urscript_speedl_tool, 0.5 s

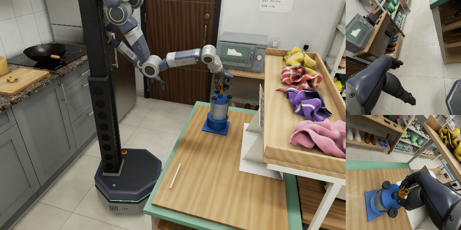R 267 591 1216, 0 100 0, 89 0 46, 22, tips 15 28 124, 24 65 125, 6 66 125, -10 42 56, -22 41 51. L -115 858 1734, 0 100 0, -97 0 -26, 96, tips 15 12 123, 21 -106 124, 4 -106 125, -13 -107 122, -28 -104 102. Base. Camera 1655, 1 53 85, 100 -2 0

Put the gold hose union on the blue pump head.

speedl(in_tool([0.002, 0.003, 0.023, 0.00, 0.00, 0.00]), a=5) # right
rq_move(236) # right
set_thumb([0.000, 0.000, 0.000]) # right
set_index([0.000, 0.000, 0.000]) # right
set_middle([0.000, 0.000, 0.000]) # right
set_ring([0.000, 0.000, 0.000]) # right
set_little([0.000, 0.000, 0.000]) # right
speedl(in_tool([0.000, 0.000, 0.000, 0.00, 0.00, 0.00]), a=5) # left
rq_move(0) # left
set_thumb([0.000, 0.000, 0.000]) # left
set_index([0.000, 0.000, 0.000]) # left
set_middle([0.000, 0.000, 0.000]) # left
set_ring([0.000, 0.000, 0.000]) # left
set_little([0.000, 0.000, 0.000]) # left
set_base([0.000, 0.000, 0.000])
